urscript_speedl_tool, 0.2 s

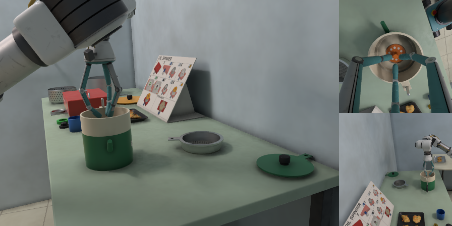R -193 196 813, -1 100 1, -82 -1 58, 21, tips 0 -17 199, 15 8 199, -15 8 199. Base. Camera 342, -1 24 97, 100 4 0

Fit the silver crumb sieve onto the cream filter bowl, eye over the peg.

speedl(in_tool([0.000, 0.000, -0.091, 0.00, 0.00, 0.00]), a=5)
rq_move(219)
set_thumb([0.000, 0.000, 0.000])
set_index([0.008, 0.003, 0.000])
set_middle([-0.003, 0.005, 0.000])
set_base([0.000, 0.000, 0.00])
